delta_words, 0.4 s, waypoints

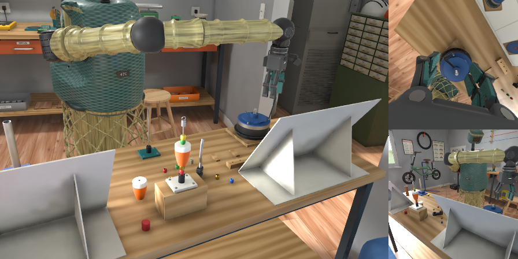R 326 414 1220, 0 100 0, -51 0 -86, 67. Camera 613, 2 44 90, 100 -5 0

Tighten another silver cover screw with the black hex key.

R right 1 up 1 ccw 47
